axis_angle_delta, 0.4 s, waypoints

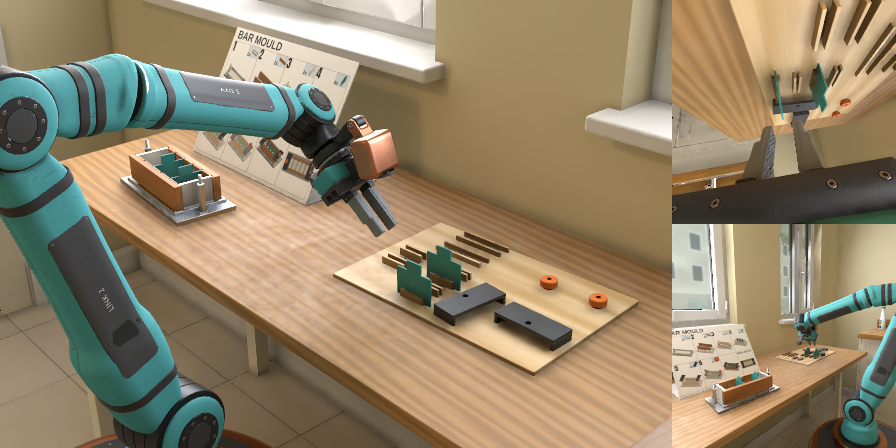R 439 -31 902, 28 -67 -69, 92 38 1, 22. Camera -245 -1209 1561, 41 80 -43, 88 -47 -3

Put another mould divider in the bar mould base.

position: 1.5 -4.5 -3.1; rotation: -0.14 -0.02 -0.99 6.9
